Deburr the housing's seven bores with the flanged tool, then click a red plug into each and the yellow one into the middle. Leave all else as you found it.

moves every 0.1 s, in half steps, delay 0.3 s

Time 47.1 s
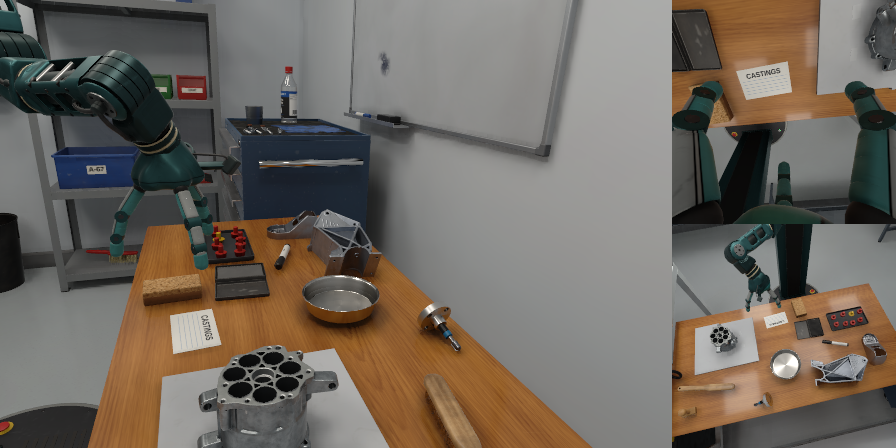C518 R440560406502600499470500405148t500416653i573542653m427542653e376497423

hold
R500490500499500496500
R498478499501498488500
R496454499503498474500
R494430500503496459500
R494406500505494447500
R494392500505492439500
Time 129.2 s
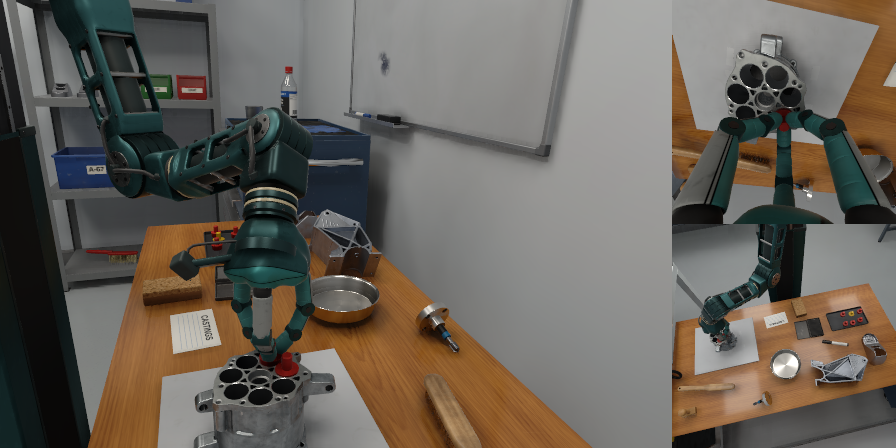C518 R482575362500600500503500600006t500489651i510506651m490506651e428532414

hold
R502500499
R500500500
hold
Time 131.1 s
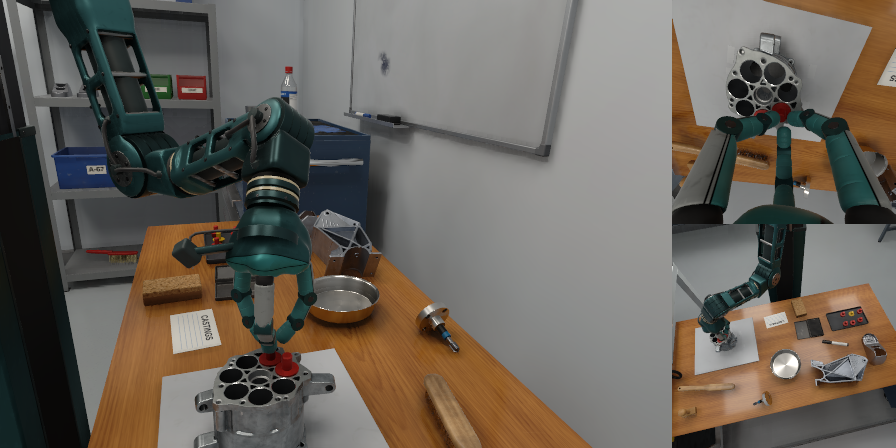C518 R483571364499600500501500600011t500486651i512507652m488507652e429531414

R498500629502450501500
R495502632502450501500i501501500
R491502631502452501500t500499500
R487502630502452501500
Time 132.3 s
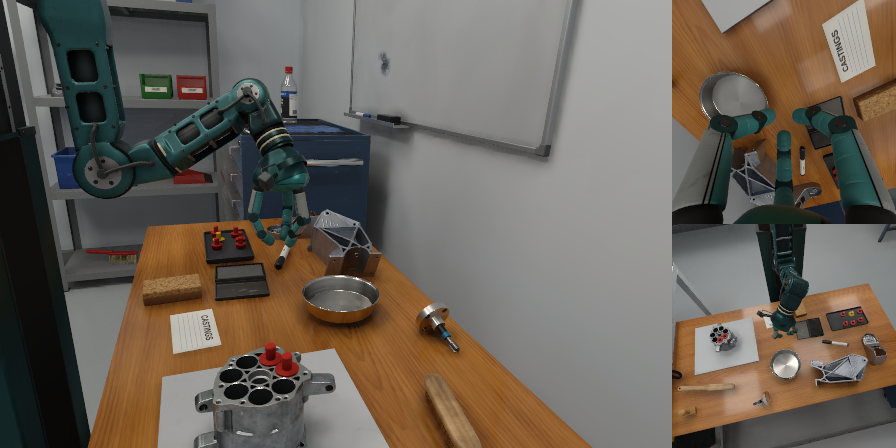C518 R476566438500600499419500558024t500479652i518510652m483510652e406536429

R452502623504450501500
R450500623502450501500
R446502620502452501500
R445506619501452502500
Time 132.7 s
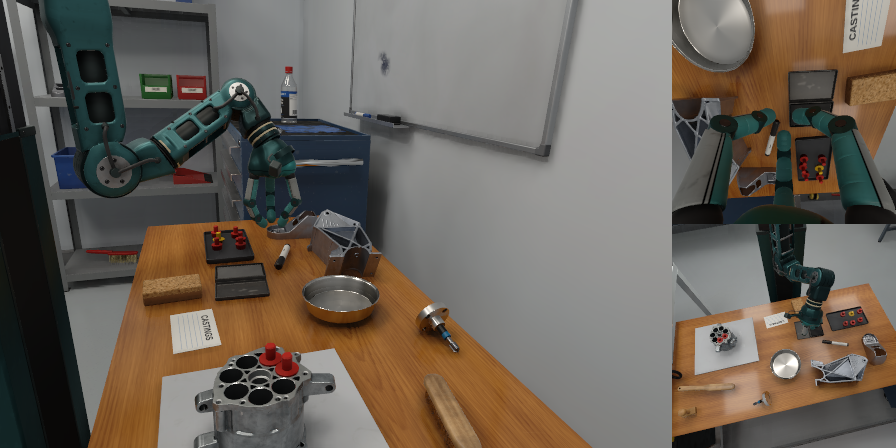C518 R468567464500600499403500526024t500479652i518510652m483510652e406536430

R442514614503450503500
R442526608503452503500
R445548595502456501500
R452566580502462501500
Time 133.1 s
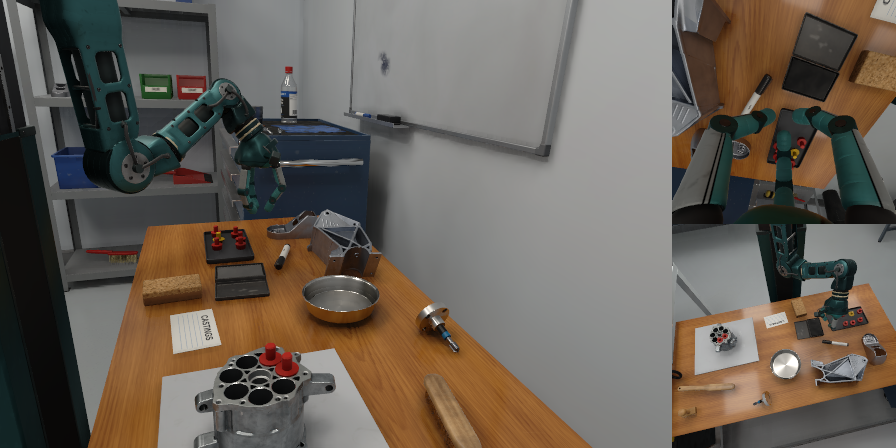C518 R457567488500600498400500491024t500479652i518510652m483510652e409536435

R465576556504474501500
R477574537504484501500
R489560518
R498540506502498501500
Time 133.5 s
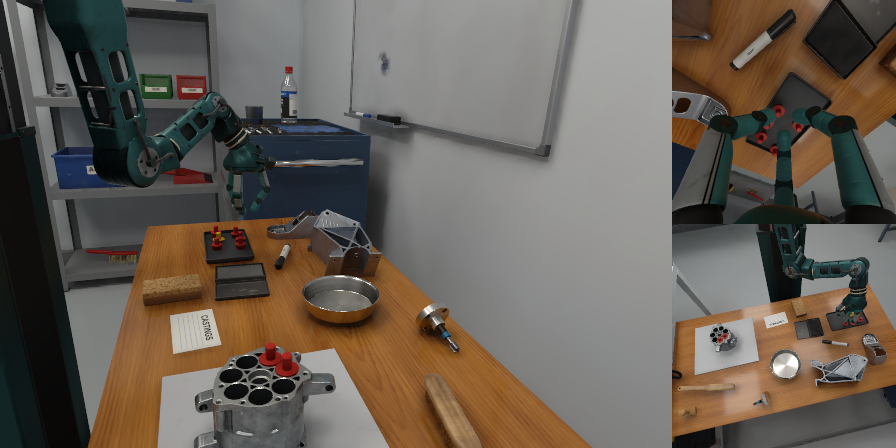C518 R445576508500600498408500460024t500479652i518510652m483510652e409535441

R502520501
hold
hold
R500500500
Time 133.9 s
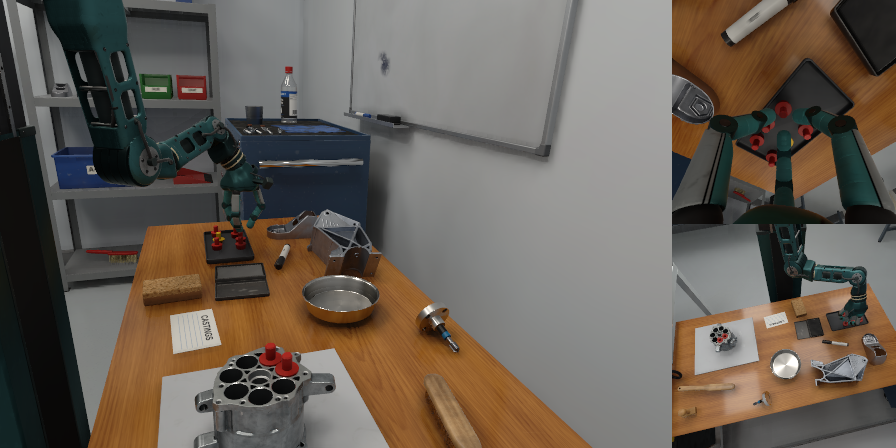C518 R442588513500600499412499453024t500479652i518510652m483510652e408535442

hold
R493506504
R488510507
R490516505
R497520503500498500500
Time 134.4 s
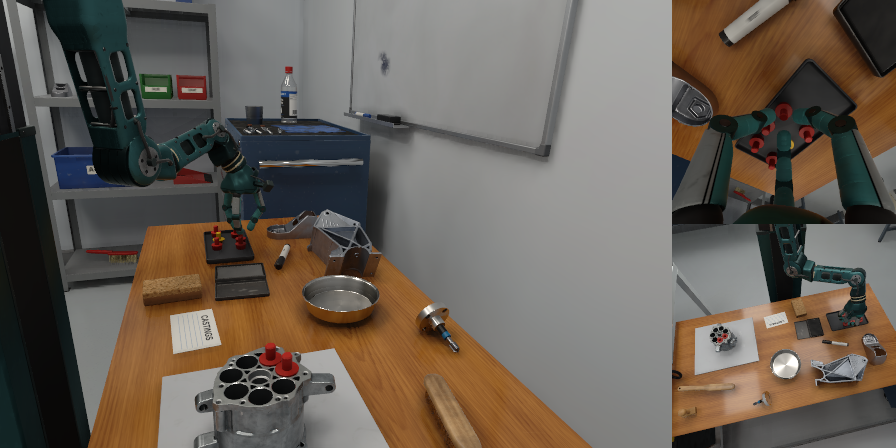C518 R442589513500600500411500453024t500479652i518510652m483510652e408535442

R500526500
R501528498t500503500i498499500m502499500
R501524498t500505500i496498500m504498500
R502516501
